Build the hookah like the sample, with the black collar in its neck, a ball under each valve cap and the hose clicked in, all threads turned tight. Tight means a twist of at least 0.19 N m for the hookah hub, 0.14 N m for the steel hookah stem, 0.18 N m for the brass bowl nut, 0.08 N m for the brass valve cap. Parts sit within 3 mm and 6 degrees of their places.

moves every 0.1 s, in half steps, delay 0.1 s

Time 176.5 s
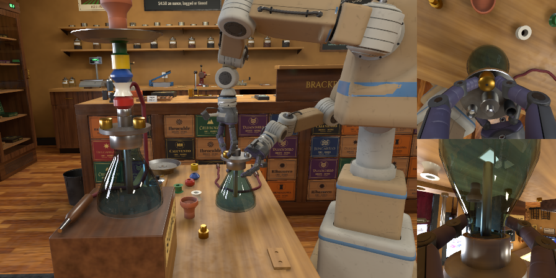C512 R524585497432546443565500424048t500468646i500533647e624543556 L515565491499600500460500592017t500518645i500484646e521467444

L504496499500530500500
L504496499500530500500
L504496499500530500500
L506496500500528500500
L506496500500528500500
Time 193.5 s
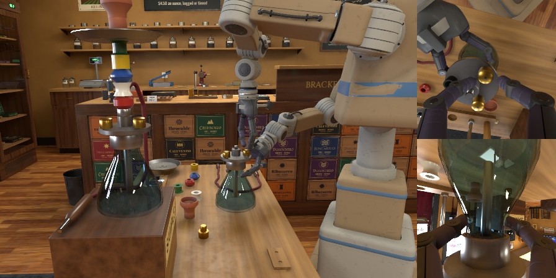C512 R524585496432546443564500424048t500467646i500532646e624543556 L532560491499600500543500410029t500523646i500477646e521468444

L502506499500432500500
L502502499500468500500
hold
hold
L503500500t500496500i500505500
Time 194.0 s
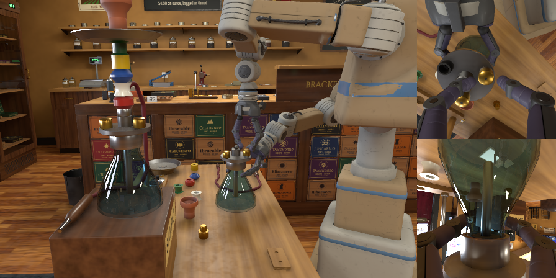C512 R524585496432546443564500424048t500467646i500532646e624543556 L531561491500600500568500427029t500523646i500477646e521470444

L504502502500502500500
L506500500502504499500
Lt500496500i500505500
L502498499501504502500i500505500
L502498499498510501500t500496500i500502500
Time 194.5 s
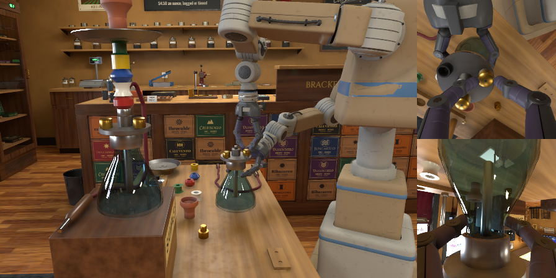C512 R524585496432546443564500424048t500467646i500532646e624543556 L532561491500600501567501425017t500517646i500483647e521471443

L502498499500532500500t500496501i500499500e503490503
L502498499500556500500
L503498500500580500500t500500499i500503499
L503498500500598500500t500497498i500509497
L503498500500608500500i500511497e505484506
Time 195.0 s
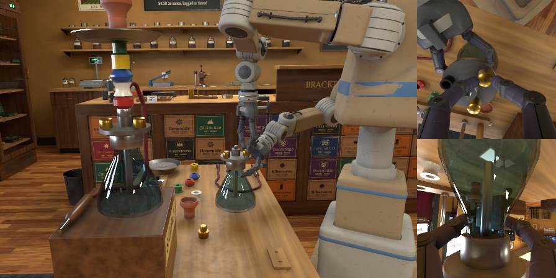C512 R524585497432546443564500424048t500467646i500532646e624543556 L532561491500600500517500401014t500515646i500484646e521468444

L502498499498608501500t500496498i500508497
L502498499500608500500t500496499i500507498
L503500497500606500500e507480505
L503500497500608500500
L503500497498610501500t500497499i500508498
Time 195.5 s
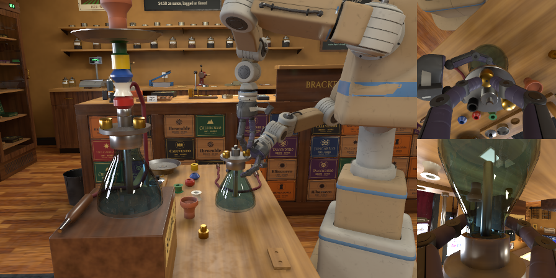C512 R524585497432546443564500423048t500467646i500532646e624543556 L532561491500600500429500430009t500513645i500487646e523462446

L503500497500610500500t500496498i500509497
L503500497500610500500t500495498i500510496
L503500497500610500500e510484512
L503500497498608501500
L503500497500610500500
